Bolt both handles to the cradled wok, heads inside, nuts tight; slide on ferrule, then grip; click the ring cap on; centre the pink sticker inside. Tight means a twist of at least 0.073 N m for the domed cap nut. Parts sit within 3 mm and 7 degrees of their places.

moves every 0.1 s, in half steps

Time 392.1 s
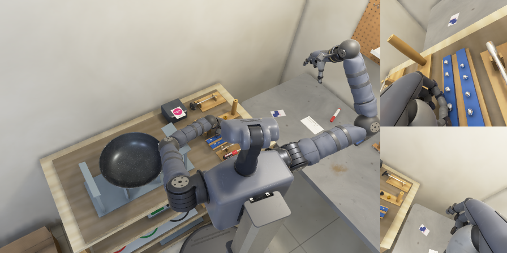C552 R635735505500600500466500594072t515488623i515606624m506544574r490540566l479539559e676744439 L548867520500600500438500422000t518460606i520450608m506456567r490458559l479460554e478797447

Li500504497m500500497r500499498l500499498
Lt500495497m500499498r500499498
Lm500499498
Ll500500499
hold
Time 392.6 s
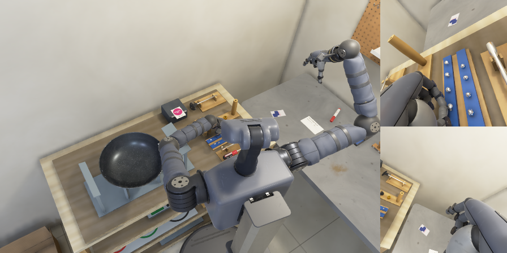C552 R635735505500600500466500594072t515488623i515606624m506544574r490540566l479539559e676744439 L548867520500600500438500422000t517460606i519450607m506455563r490457556l478459551e478797447

hold
Lt500498499i500502499
Lt500499499i500501499m500501502r500501501l501500502
Lm500501503r500501502l501501503
Lm500501504r500501503
Lm500500503
Ll500500501
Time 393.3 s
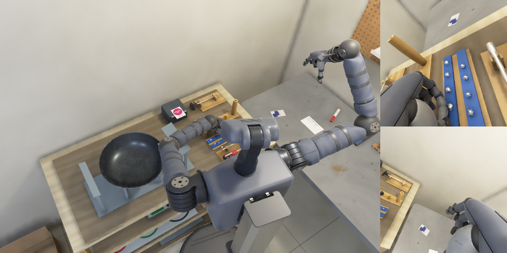C552 R635735505500600500466500594072t515488623i515606624m506544574r490540566l479539559e676744439 L548867520500600500438500422000t517461606i519449607m507456567r490458559l479460554e478797447

Lr500500501
Lm500500501
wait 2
L498502499t501500500i500500499m500500501r500500501l500500501
L498504499t500503500i499495500m500500502r500500502l501501502
Lt500507501i499490501m500499504l501502503
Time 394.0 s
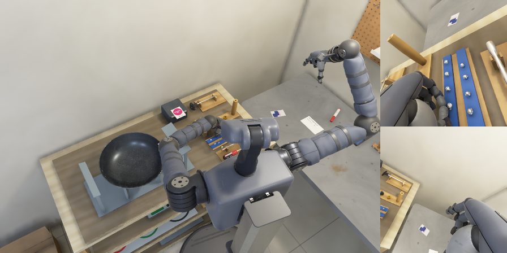C552 R635735505500600500466500594072t515488623i515606624m506544574r490540566l479539559e676744439 L547867520500600500438500422000t517462606i519446607m507456569r490458562l479460556e478797447

L501502498t500508501i499489501r500500502l500501504
Lm500500502r499500502l500501502
Lm500500502l500500502
Lm500501503r500500502
hold
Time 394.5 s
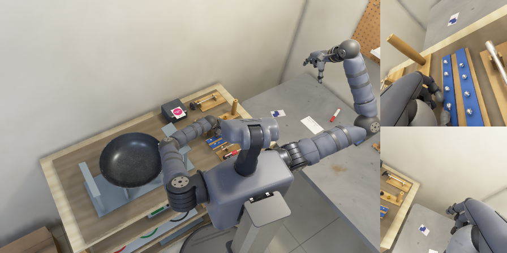C552 R635735505500600500466500594072t515488623i515606624m506544574r490540566l479539559e676744439 L548868520500600500438500422008t517469607i518437608m507456574r490459564l479461559e478797447

Li500501500r500501501
Lt500499500r500501501
Lt500501500i499499500
L500496500
L500490500
L500486500500496500500
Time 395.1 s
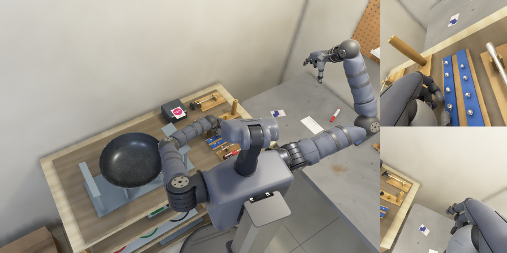C552 R635735505500600500466500594072t515488623i515606624m506544574r490540566l479539559e676744439 L548866520500600500438500422009t517470607i518436608m507457575r490460566l479461560e478797447

L500484500501486498500
L501488498501468498500
L502496496500452500500
L503500497500444500500
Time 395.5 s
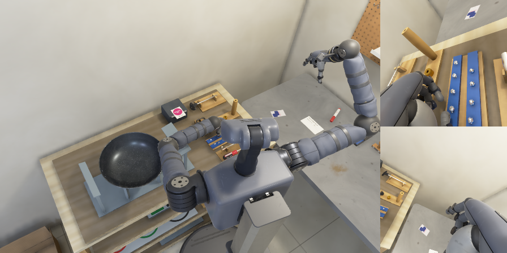C552 R634735505500600500466500594072t515488623i515606624m506544574r490540566l479539559e676744439 L548864520500600500461501408009t517470607i518436608m507457575r490460566l479461560e478797446

L506500496500440500500e529512500
L506500496500438500500
L505500498500440500500
L503500497500452500500
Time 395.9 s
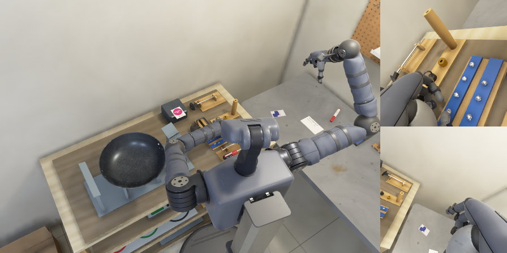C552 R635735505500600500466500594072t515488623i515606624m506544574r490540566l479539559e676744439 L549864519501600501504501400009t517470607i518436608m507457575r490460566l479461560e485801446

L502500496500466500500
L501500498500482500500
L500500500500494500500
hold
hold
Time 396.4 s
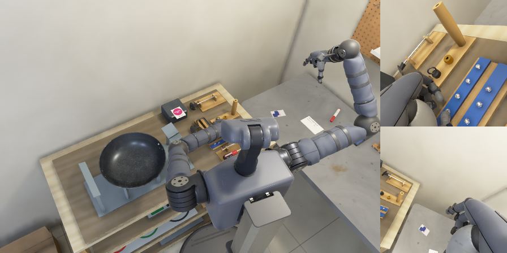C552 R635735505500600500466500594072t515488623i515606624m506544574r490540566l479539559e676744439 L549864519500600501516501401009t517470607i518436608m507457575r490460566l479461560e489802446

L500500500500508500500
L501502498500518500500
L499504497500528500500
L497506497500532500500e476492505
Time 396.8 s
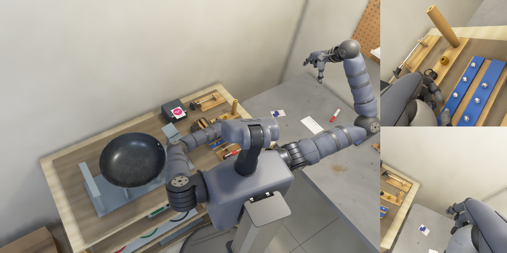C552 R635735505500600500466500594072t515488623i515606624m506544574r490540566l479539559e676744439 L549865519500600501504501400009t517470607i518436608m507457575r490460566l479461560e486802446

L499508497500522500500
L501508498
L501506498500502500500
L500504500
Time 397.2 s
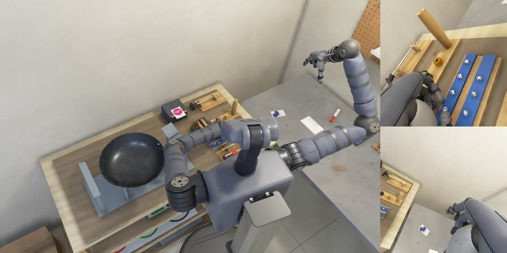C552 R635735505500600500466500594072t515488623i515606624m506544574r490540566l479539559e676744439 L549867518500600501494501400009t517470607i518436608m507457575r490460566l479461560e484801446

hold
hold
hold
Lt500495500i501505500
L500502500
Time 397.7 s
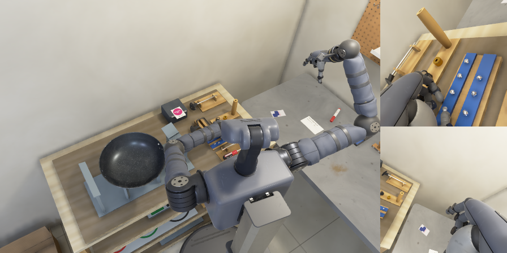C552 R635735505500600500466500594072t515488623i515606624m506544574r490540566l479539559e676744439 L549867519500600501494501400008t517469607i518437608m507457575r490460566l479461560e484801446

Li501505500
Li500505500
Lt500504500i500505500
L498500499i500505500
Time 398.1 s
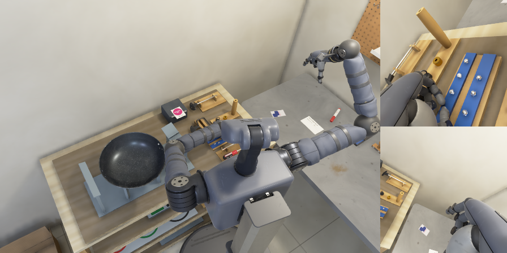C552 R635735505500600500466500594072t515488623i515606624m506544574r490540566l479539559e676744439 L549867519500600501494501400001t517466607i518443608m507457575r490460566l479461560e484801446

Li501505500
Lt500498499i500501499m500500499
Lt500496499i500501499m500500497r500500498l500499498
Lt500496499i500501499r500500497l501500497
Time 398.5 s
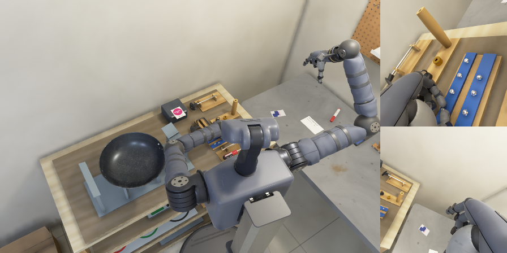C552 R635735505500600500466500594072t515488623i515606624m506544574r490540566l479539559e676744439 L549867518500600501494501400000t517467606i519447608m507457574r490460565l478461559e484801446

Lt500497499m500500497r500500497l501500497
Lt500496500i500502500m499500502r500500502l500500502
Lt500496501
Lt500500501i500501500
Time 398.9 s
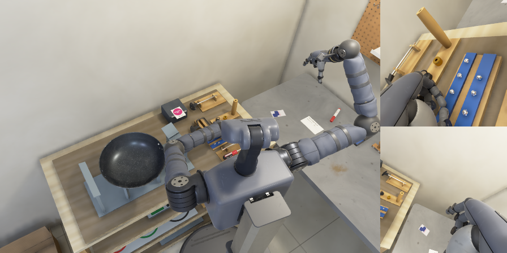C552 R635735505500600500466500594072t515488623i515606624m506544574r490540566l479539559e676744439 L549867518500600501494501400000t517464606i519447608m506457573r490460565l478461559e484801446

Lt501499499i501502498m500500499r500500499l500500499
Lm500500497r500500497l501500497
Lt500498499i500503499
Lm500500497r500500497l501499498
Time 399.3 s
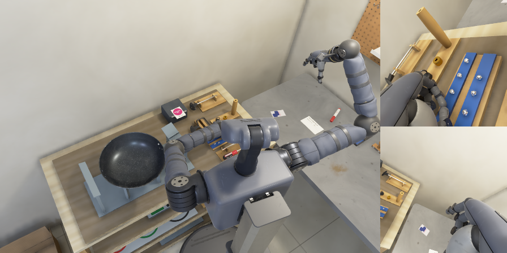C552 R635735505500600500466500594072t515488623i515606624m506544574r490540566l479539559e676744439 L549867518500600501494501400000t518463605i520449606m506457571r490460563l479461557e484801446

Lr500499498l500499498
Lt500498500m500499498
hold
hold
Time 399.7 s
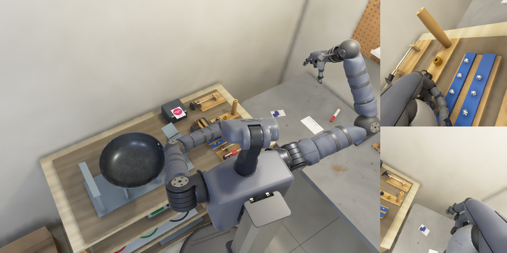C552 R635735505500600500466500594072t515488623i515606624m506544574r490540566l479539559e676744439 L549867518500600501494501400000t518463606i519450607m506456569r490459561l479460555e484801446

Lt500497499i500501499r500500499
hold
hold
hold
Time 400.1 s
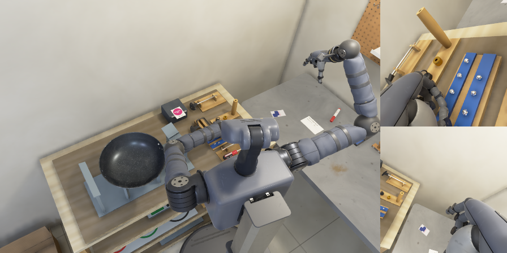C552 R635735505500600500466500594072t515488623i515606624m506544574r490540566l479539559e676744439 L549867518500600501494501400000t518462606i519450607m506456569r490459561l479460555e484801446

hold
Li500502500
hold
hold
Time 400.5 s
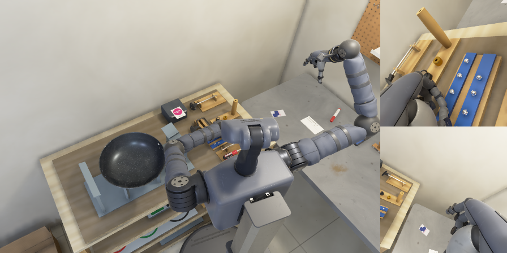C552 R635735505500600500466500594072t515488623i515606624m506544574r490540566l479539559e676744439 L549867518500600501494501400000t518462606i519450607m506456568r490459560l479460555e484801446

hold
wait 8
L500498500t500498499i500500499r500500501
L500494500t500502500i499494500m500500502r500500502l500500502
L500492500t500507502i498488501l501502503
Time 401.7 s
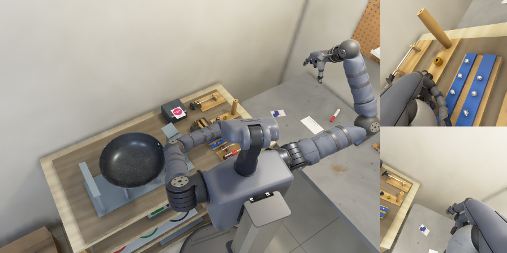C552 R635735505500600500466500594072t515488623i515606624m506544574r490540566l479539559e676744439 L549866518500600501494501400000t517463606i519447607m506456570r490459562l479460556e484801446

L500492500t500508501i498487501m500500502r500500502
Lm500500502r500500502l500501502
Lm500500502
Lm500500502r500500502
Lm500500502l500499501
hold
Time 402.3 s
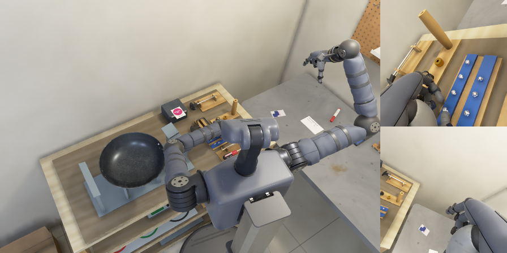C552 R635735505500600500466500594072t515488623i515606624m506544574r490540566l479539559e676744439 L549866519500600501494501400009t517470607i517436608m506456573r490459565l478461559e484801446

Lr500501501
Lm500500501
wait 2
L497500501
L497502503
L494504504
L495504502
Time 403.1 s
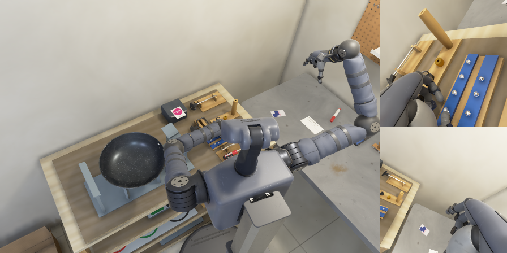C552 R635735505500600500466500594072t515488623i515606624m506544574r490540566l479539559e676744439 L549866519500600501494501400009t517470607i517436608m506456574r490460566l478461560e484801446

L495506502
L497506501
L500506500
hold
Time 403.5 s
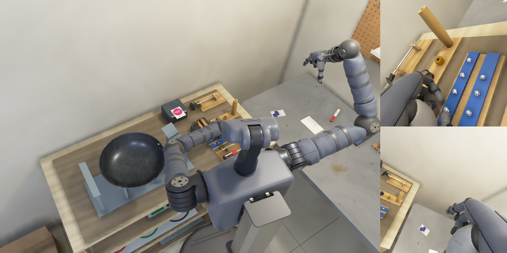C552 R635735505500600500466500594072t515488623i515606624m506544574r490540566l479539559e676744439 L548867519500600501494501400009t517470607i517436608m506456574r490460566l478461560e484801446

L500502500
hold
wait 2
L499500497
hold
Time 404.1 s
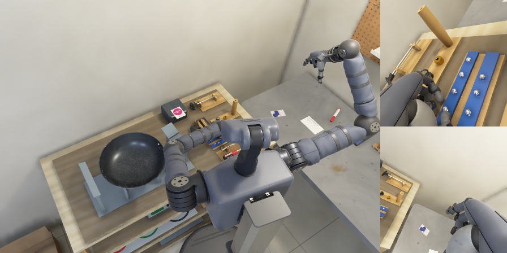C552 R635735505500600500466500594072t515488623i515606624m506544574r490540566l479539559e676744439 L548867519500600501494501400009t517470607i517436608m506456574r490460566l478461560e484801445

L499500497
hold
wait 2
Lt500495500i501505500
hold
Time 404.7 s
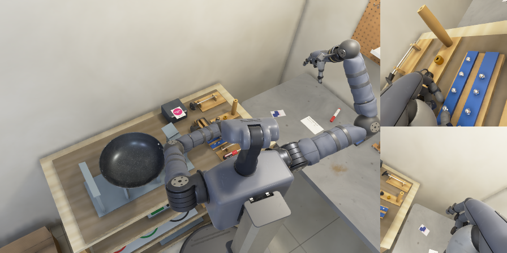C552 R635735505500600500466500594072t515488623i515606624m506544574r490540566l479539559e676744439 L548868519500600501494501400006t517468607i518438608m506456574r490460566l478461560e484801445

Li501505500
Li500505500
Li500505500
Lt500503500i500505500
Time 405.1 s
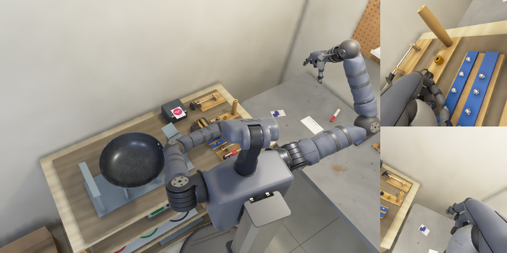C552 R635735505500600500466500594072t515488623i515606624m506544574r490540566l479539559e676744439 L548867519500600501494501400000t517465607i518444608m506456574r490460566l478461560e484801445

Li501505500
Lt500499499i500502499
Lt500496498i500502498m500500497r500500498l501500498
Lt500495500i500502500m500501500r499500500l501500500
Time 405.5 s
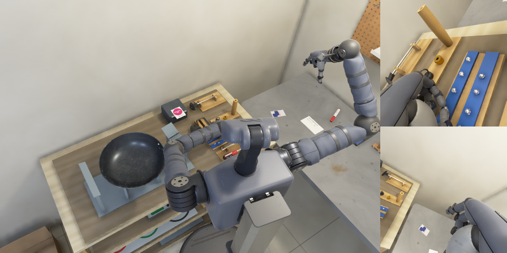C552 R635735505500600500466500594072t515488623i515606624m506544574r490540566l479539559e676744439 L548868519500600501494501400000t517465606i519447608m506456573r490460565l479461559e484801445

Lt501500500i500501500m500500501
Lt501499499i501503498m500500499r500499499l500500499
Lm500500497r500500497l500500497
Lt500497499i501504498
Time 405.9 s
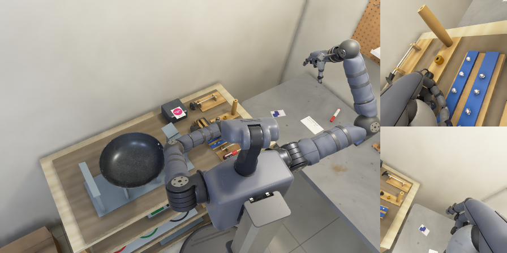C552 R635735505500600500466500594072t515488623i515606624m506544574r490540566l479539559e676744439 L548868519500600501494501400000t518465606i519447608m507457571r490460563l479461557e484801445

Lm500500497r500500497l500500498
Lm500500497l500499498
Lr500499498
Lt501496498m500499498r500499498l500499498
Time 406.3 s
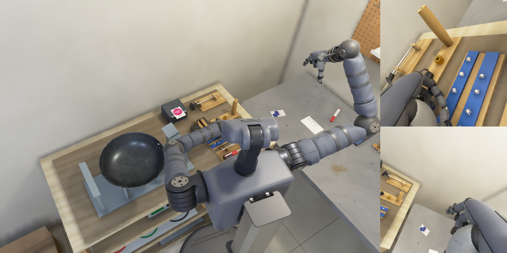C552 R635735505500600500466500594072t515488623i515606624m506544574r490540566l479539559e676744439 L548867519500600501494501400000t517465606i519447608m507457568r490459561l478460555e484801445

L500498500i500504498m500499498r500499498
L500496500r500499498
hold
L501496498t501496498i501504498m500500499l501500499
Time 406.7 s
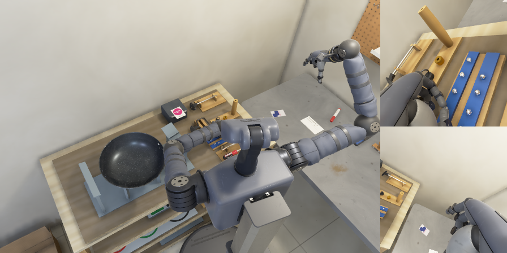C552 R635735505500600500466500594072t515488623i515606624m506544574r490540566l479539559e676744439 L548867519500600501494501400000t518465606i519448607m507456567r490458559l478459554e483801445

hold
hold
L500500500
hold
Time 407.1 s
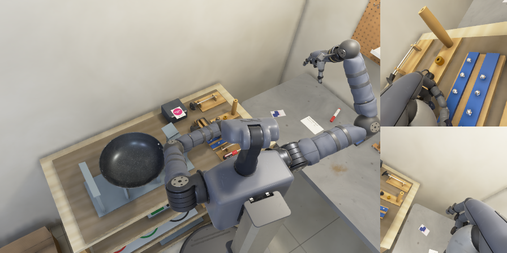C552 R635735505500600500466500594072t515488623i515606624m506544574r490540566l479539559e676744439 L548867519500600501494501400000t518465606i520448608m507456566r490458559l479459553e483801445

hold
L500498500
L500494500
L500486500
L498476499
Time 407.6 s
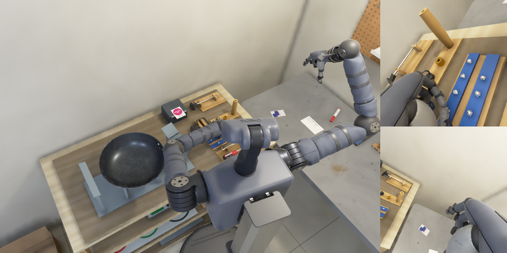C552 R635735505500600500466500594072t515488623i515606624m506544574r490540566l479539559e676744439 L548865519500600501494501400000t518465606i520448608m507456566r490458559l479459553e483801446

L496456498
L487436499497496497500
L462424496491484491500e455466506
L435420493485472484500e438466501
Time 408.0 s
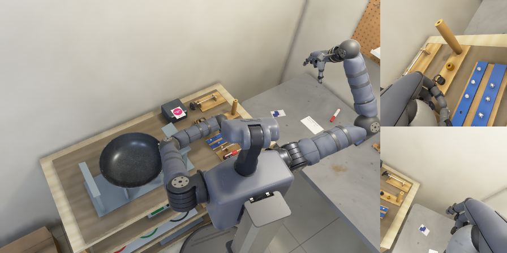C552 R635735505500600500466500594072t515488623i515606624m506544574r490540566l479539559e676744439 L545853518503600498499498400000t518465606i520448608m507456566r490458559l479459553e477796447

L415420490482464481500e427472491
L405424486479460478500e424476483
L400428479481456474500e418482472
L398434474483456470500e414490461
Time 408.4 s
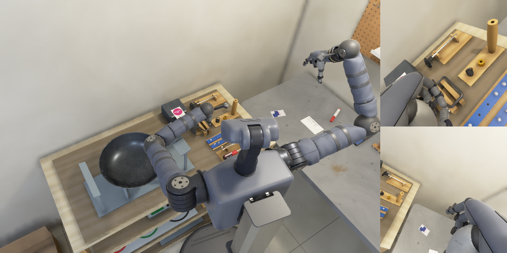C552 R635735505500600500466500594072t515488623i515606624m506544574r490540566l479539559e676744439 L526836515522597489526483405000t518465606i520448608m507456566r490458559l479459553e460791443

L394440468485456471500e414496452
L393446460485454469500e414500442
L393458450489454466500e412506427
L393468441493456466500
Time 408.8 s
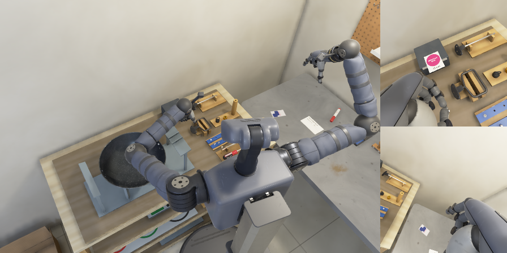C552 R635735505500600500466500594072t515488623i515606624m506544574r490540566l479539559e676744439 L504824507547588492550466420000t518465606i520448608m507456566r490458559l479459553e441791430

L396478433495456467500
L399484428497456468500
L401494423501458470500
L404504417502460470500e436496355
